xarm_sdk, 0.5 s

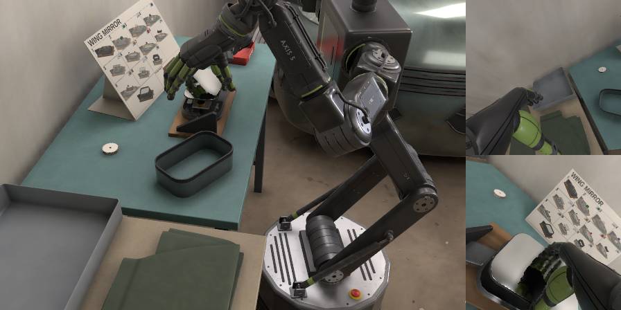R 435 -220 908, 2 -2 -100, 97 -25 2, 96, tips 15 -12 121, 21 113 119, 4 111 122, -12 114 117, -28 107 100. L 459 382 1273, 0 0 -100, -100 0 0, 96, tips 15 12 123, 21 -106 124, 4 -106 125, -13 -107 122, -28 -104 102. Base. Camera 467 1227 1791, -7 -77 -63, -100 8 1
right.set_servo_cartesian([435.4, -220.3, 907.6, 178.7, 0.7, 75.6])
right.set_gripper_position(850)
right.move_thumb(15.3, -11.8, 121.4)
right.move_index(20.9, 113.5, 119.0)
right.move_middle(4.2, 110.9, 121.7)
right.move_ring(-12.1, 113.8, 116.8)
right.move_little(-28.1, 106.7, 100.4)
left.set_servo_cartesian([459.3, 381.8, 1272.6, 179.9, -0.1, -90.0])
left.set_gripper_position(850)
left.move_thumb(15.1, 12.0, 123.1)
left.move_index(21.1, -105.7, 124.2)
left.move_middle(4.0, -106.2, 125.3)
left.move_ring(-12.5, -106.9, 121.5)
left.move_little(-28.1, -104.4, 102.2)
base.move(0.0, 0.0, 0.0)

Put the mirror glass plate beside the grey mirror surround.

right.set_servo_cartesian([433.7, -220.0, 913.2, 178.8, 0.8, 75.5])
right.set_gripper_position(829)
right.move_thumb(17.5, 29.1, 123.6)
right.move_index(19.9, 82.5, 126.0)
right.move_middle(4.2, 92.9, 124.2)
right.move_ring(-12.1, 107.8, 118.9)
right.move_little(-28.1, 104.5, 102.1)
left.set_servo_cartesian([458.9, 381.9, 1272.7, 179.9, 0.0, -90.0])
base.move(-0.1, 0.0, 0.0)
